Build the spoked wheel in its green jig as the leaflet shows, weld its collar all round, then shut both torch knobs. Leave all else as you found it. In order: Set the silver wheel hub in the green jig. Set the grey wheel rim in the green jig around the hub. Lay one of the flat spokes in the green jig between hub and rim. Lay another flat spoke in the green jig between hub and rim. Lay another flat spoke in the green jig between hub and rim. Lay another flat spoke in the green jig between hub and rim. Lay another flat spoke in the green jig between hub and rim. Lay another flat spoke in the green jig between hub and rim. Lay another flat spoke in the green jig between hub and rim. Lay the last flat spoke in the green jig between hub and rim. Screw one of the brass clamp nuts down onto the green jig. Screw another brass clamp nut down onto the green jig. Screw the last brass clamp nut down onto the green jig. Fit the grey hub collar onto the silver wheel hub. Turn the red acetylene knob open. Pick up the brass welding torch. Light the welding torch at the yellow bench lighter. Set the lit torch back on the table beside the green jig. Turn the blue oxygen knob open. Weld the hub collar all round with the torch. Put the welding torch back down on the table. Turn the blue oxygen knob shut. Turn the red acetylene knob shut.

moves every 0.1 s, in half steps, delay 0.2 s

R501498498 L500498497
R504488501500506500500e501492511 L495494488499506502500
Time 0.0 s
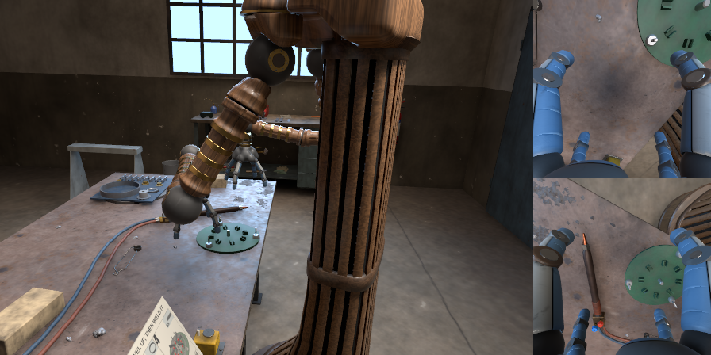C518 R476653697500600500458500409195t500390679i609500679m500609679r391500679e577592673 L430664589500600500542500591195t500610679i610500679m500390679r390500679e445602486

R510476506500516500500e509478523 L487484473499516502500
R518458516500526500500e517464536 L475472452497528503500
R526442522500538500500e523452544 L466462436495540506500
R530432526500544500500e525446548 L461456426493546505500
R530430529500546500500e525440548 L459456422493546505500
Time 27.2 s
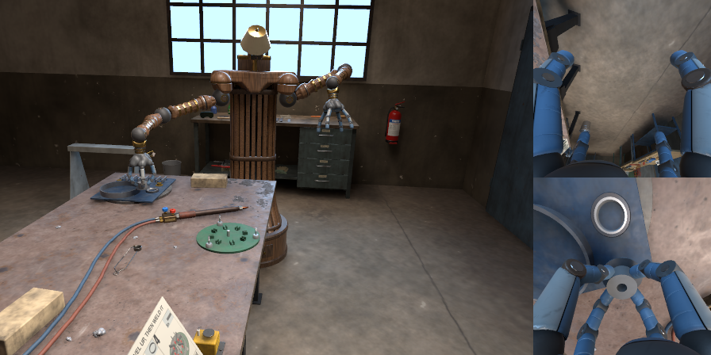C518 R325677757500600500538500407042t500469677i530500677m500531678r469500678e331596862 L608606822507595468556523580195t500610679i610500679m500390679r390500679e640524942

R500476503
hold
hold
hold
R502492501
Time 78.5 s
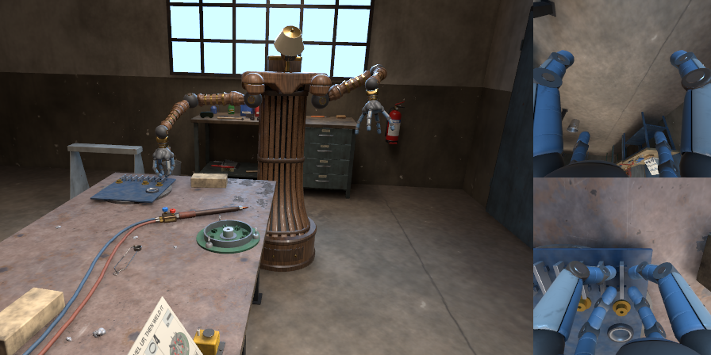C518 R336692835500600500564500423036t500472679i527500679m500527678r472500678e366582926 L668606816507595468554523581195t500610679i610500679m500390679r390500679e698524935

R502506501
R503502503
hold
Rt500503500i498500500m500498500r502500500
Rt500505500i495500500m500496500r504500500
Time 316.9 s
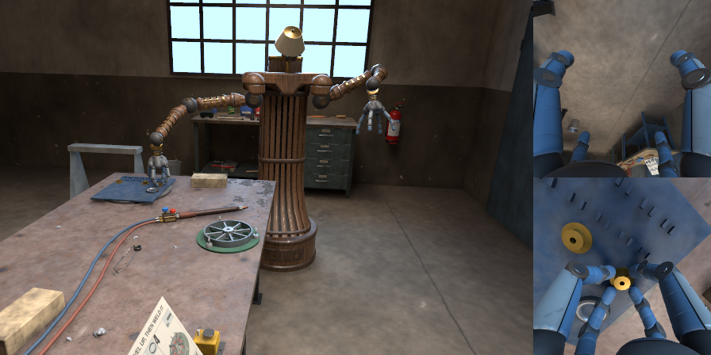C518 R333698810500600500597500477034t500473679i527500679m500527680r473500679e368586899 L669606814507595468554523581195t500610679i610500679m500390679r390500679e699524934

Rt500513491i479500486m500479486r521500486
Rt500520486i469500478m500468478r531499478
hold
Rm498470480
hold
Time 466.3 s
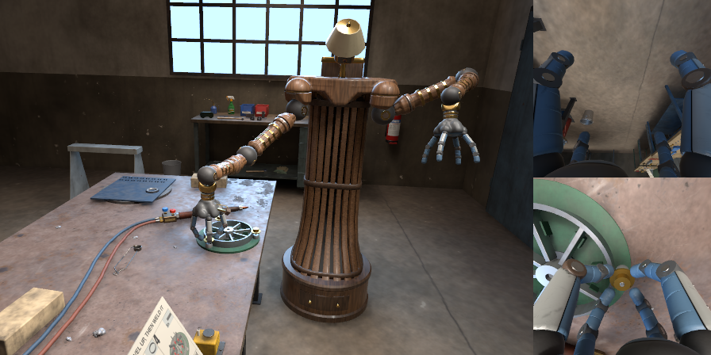C518 R440694621500600500402501479045t500468679i532500679m500532679r468500679e477627719 L703606645499595468573523564195t500610679i610500679m500390679r390500679e763524754

R530450547500460500500t500487500i514500500m500514500r486500500
R537464555500452500500t500484500i517500500m500517500r483500500
R538476557501450498500t500486500i515500500m500515500r485500500
R540482558503450497500
R540484558503450497500e483520544
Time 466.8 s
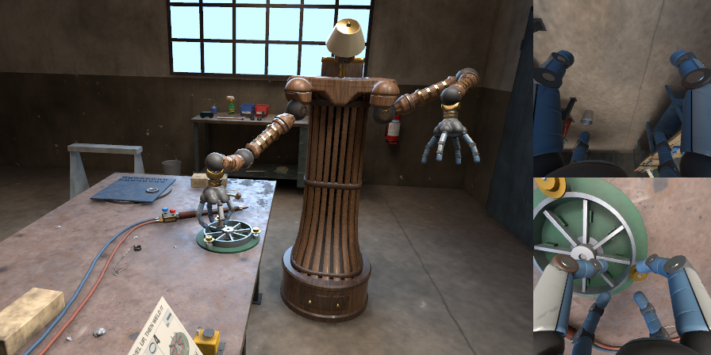C518 R449681633499600499416499445080t500450679i549500679m500549679r451500679e471635732 L703606646499595468573523564195t500610679i610500679m500390679r390500679e763524754

R538482557503450500500e471504546
R538482557503450500500e458490548
R538482557503450497500e452480549
R537482558503450497500e451470547
R537480558503450497500e451462547
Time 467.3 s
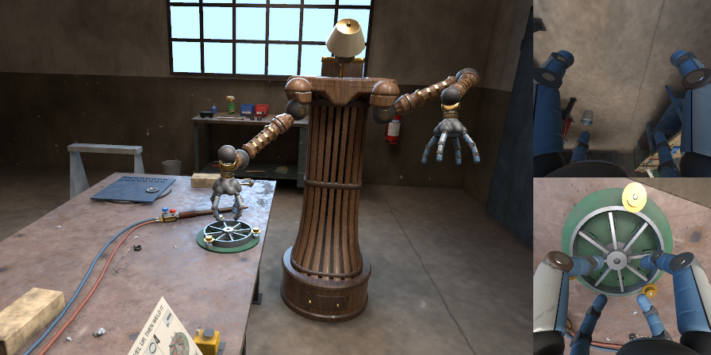C518 R460676648498600499451498413088t500446679i554500679m500554679r446500679e463637748 L703606645499595468573523564195t500610679i610500679m500390679r390500679e763524754

R538482557503450497500e451454545
R538482557503452497500e451448542
R535482554503454497500e453442539
R529484543501462496500e460444531
R519488530501474496500e470452519
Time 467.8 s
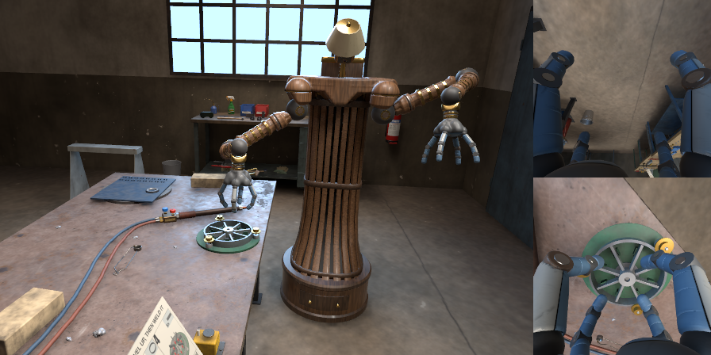C518 R470672661498600499491499400088t500446679i554500679m500554679r446500679e452628760 L703606645499595468573523564195t500610679i610500679m500390679r390500679e763524754

R510494516503486497500e485472505
R503498505e495488496
hold
hold
hold
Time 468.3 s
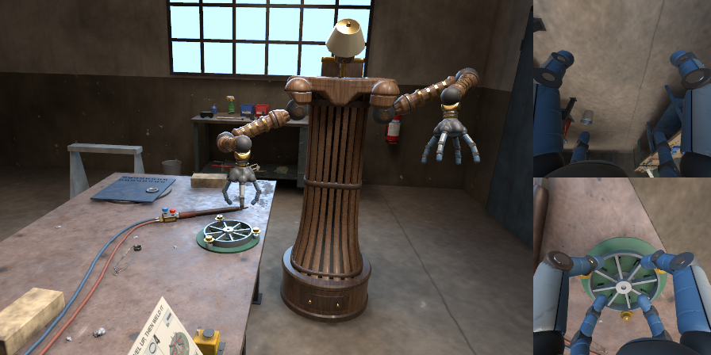C518 R473670666499600500508500400088t500446679i554500679m500554679r446500679e445618765 L703606645499595468573523564195t500610679i610500679m500390679r390500679e763524754

hold
hold
R502500501
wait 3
B498500500
B493498501
B485496502
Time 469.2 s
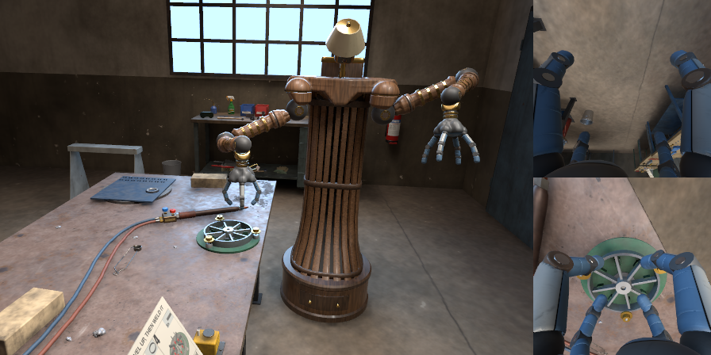C518 R474670666500600500508500400088t500446679i554500679m500554679r446500679e445618765 L703606646499595468573523564195t500610679i610500679m500390679r390500679e763524754

B476494504
B468492505
B461490505
B454488506
B449487507
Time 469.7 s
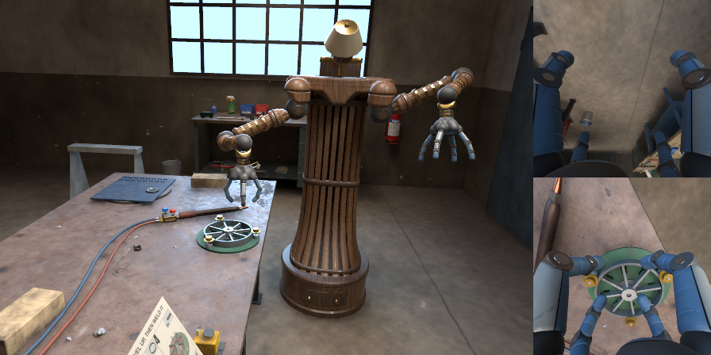C518 R475670677499600500509500400088t500446679i554500679m500554679r446500679e445618774 L705606659499595468572523565195t500610679i610500679m500390679r390500679e762524767

R499500502 B445486508
B440485509
B437483509
B435483509
B433483510
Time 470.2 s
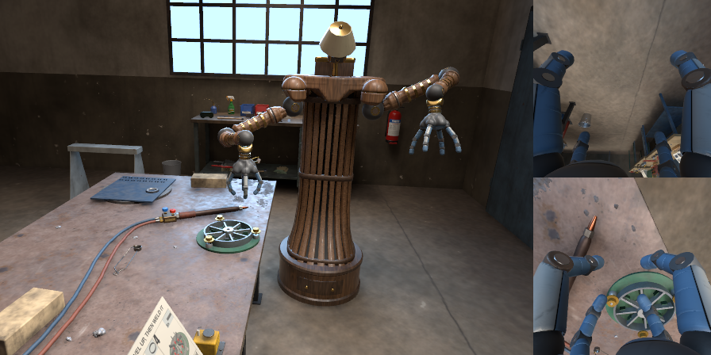C518 R475670704500600500512500401088t500446679i554500679m500554679r446500679e443618799 L706606693500595468570523567195t500610679i610500679m500390679r390500679e760524800

B433483510
B434483509
B435483509
B438484509
B442485508
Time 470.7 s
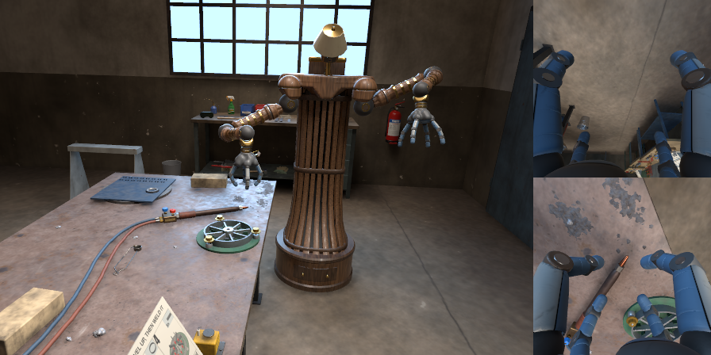C518 R475670738500600500516500401088t500446679i554500679m500554679r446500679e439618830 L706606735501595468568523570195t500610679i610500679m500390679r390500679e757524843

B447486507
B453488507
B459490506
B465491505
B472493504
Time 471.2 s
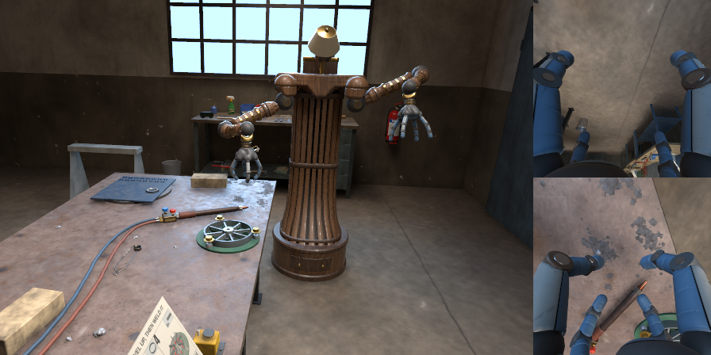C518 R474670764500600500519500402088t500446679i554500679m500554679r446500679e436618857 L705606768502595467566523572195t500610679i610500679m500390679r390500679e752524879

B481495503
B489497502
B495497501
B497492502
B494481505
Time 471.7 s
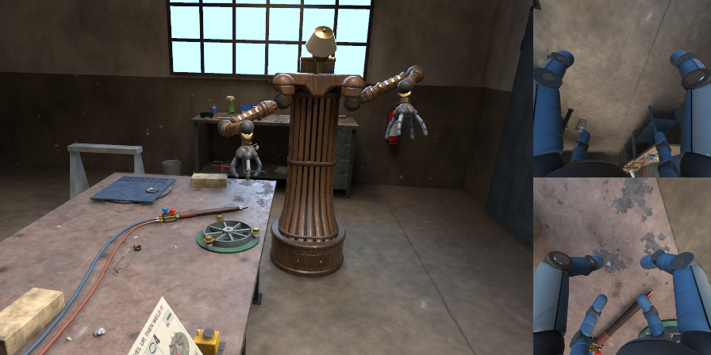C518 R473670774500600500520500402088t500446679i554500679m500554679r446500679e434618868 L704606781503595467565523573195t500610679i610500679m500390679r390500679e750524895

B490469509
B486459512
B482451514
B480445515
B480441516
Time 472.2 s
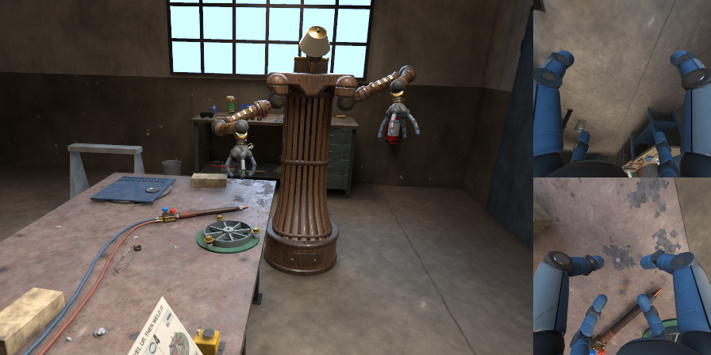C518 R461670777499600500523500403088t500446679i554500679m500554679r446500679e417619871 L691606793504595468562523575195t500610679i610500679m500390679r390500679e733523909

B481441517
B481443517
B482447515
B484454513
B487463511
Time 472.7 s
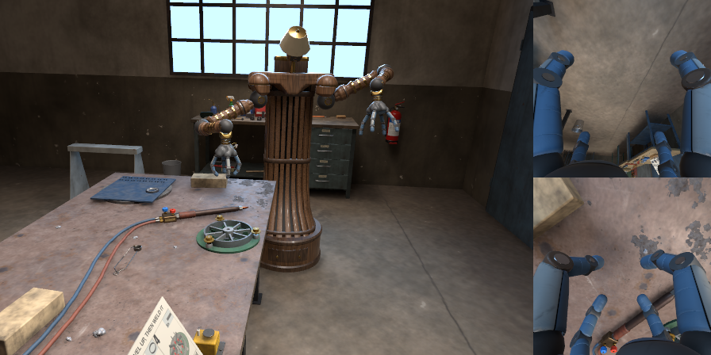C518 R441670781500600500529500404088t500446679i554500679m500554679r446500679e395618871 L670606809506595468558523578195t500610679i610500679m500390679r390500679e708524926

R504498501500500500500 B491473508
B495484504
hold
R504496501
hold
